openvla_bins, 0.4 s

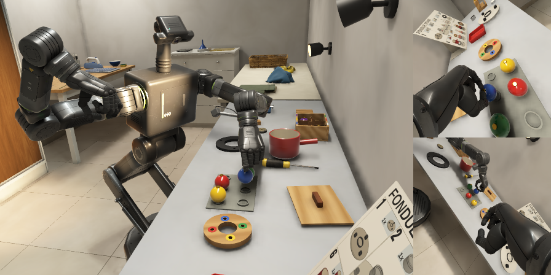R -265 -43 812, 5 93 36, 98 -12 17, 1, tips 18 34 107, 19 59 108, 7 43 74, -10 40 66, -22 39 60. L 124 102 991, 6 93 36, 0 -36 93, 0, tips 18 -35 106, 19 -55 108, 7 -44 66, -9 -40 59, -21 -40 53. Base. Camera 1316, -5 -93 -35

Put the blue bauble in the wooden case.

128 128 128 128 128 128 4 128 128 128 128 128 128 128 128 128 128 128 128 128 128 128 143 74 134 129 142 133 0 128 128 128 128 128 128 128 127 128 128 127 127 128 127 127 128 128 128
